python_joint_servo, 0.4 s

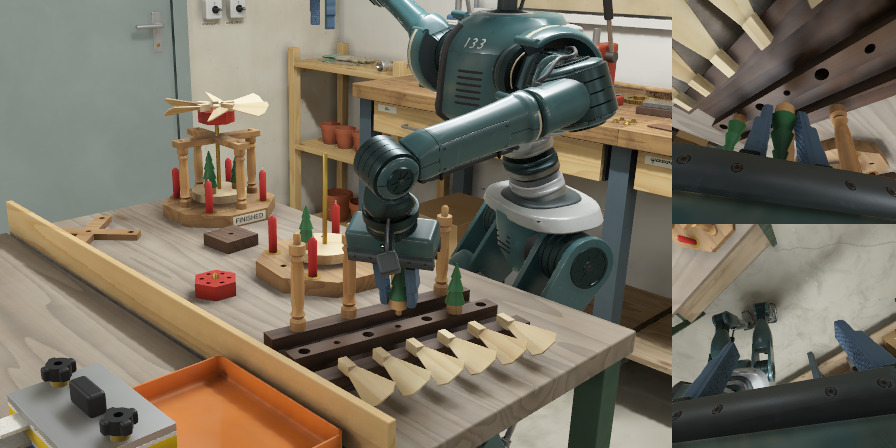R joints 160 66 -119 110 -52 115 -134, 304 -325 360, 0 0 -100, 0 -100 0, 110. L joints 107 67 -124 62 -60 92 44, 428 506 71, -22 -30 -93, 81 -59 0, 26. Torso joints 364. Base. Camera 787 1428 500, -27 -91 -32, -96 28 1
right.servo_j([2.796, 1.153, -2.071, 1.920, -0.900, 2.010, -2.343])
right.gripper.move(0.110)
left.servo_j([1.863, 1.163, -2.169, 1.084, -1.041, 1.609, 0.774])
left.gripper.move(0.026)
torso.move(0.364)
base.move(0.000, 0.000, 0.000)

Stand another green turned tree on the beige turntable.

left.servo_j([2.074, 1.177, -2.089, 1.137, -1.077, 1.835, 0.956])
left.gripper.move(0.000)
